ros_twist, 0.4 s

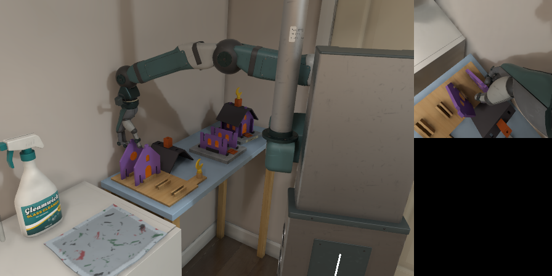R 131 646 101, -16 -58 -80, 21 77 -60, 14, tips 15 39 125, 23 68 95, 5 68 102. Base. Camera -836 202 582, 90 18 -40, 21 -98 2

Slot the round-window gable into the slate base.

twist: {linear: {x: -0.001, y: -0.002, z: -0.001}, angular: {x: 0.00, y: 0.00, z: 0.00}}
gripper: {position: 0.003}
thumb: {thumb_x: 0.004, thumb_y: 0.033, thumb_z: -0.011}
index: {index_x: 0.000, index_y: 0.000, index_z: 0.000}
middle: {middle_x: 0.000, middle_y: 0.000, middle_z: 0.000}
cmd_vel: {linear: {x: 0.000, y: 0.000}, angular: {z: 0.000}}
